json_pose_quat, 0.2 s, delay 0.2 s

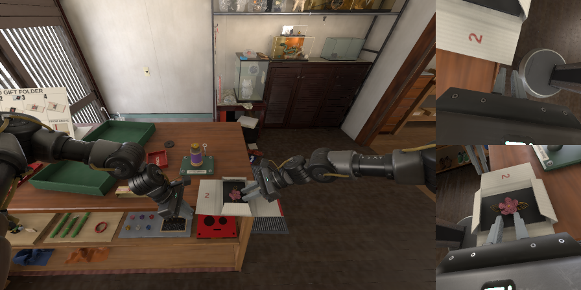R 523 -24 20, -14 76 -63, 98 18 1, 24. L 424 167 1, 8 -49 -87, -99 -16 0, 13. Base. Camera 132 15 553, 78 13 -62, 17 -99 0
{"right": {"position": [0.523, -0.024, 0.020], "rotation": [0.328, -0.577, -0.695, -0.276], "gripper": 0.024}, "left": {"position": [0.424, 0.167, 0.001], "rotation": [0.168, 0.735, -0.628, 0.195], "gripper": 0.013}, "base": [0.000, 0.000, 0.000]}

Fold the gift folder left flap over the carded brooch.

{"right": {"position": [0.523, -0.025, 0.012], "rotation": [0.324, -0.581, -0.696, -0.269]}, "left": {"position": [0.429, 0.156, 0.006], "rotation": [0.169, 0.729, -0.634, 0.193]}}
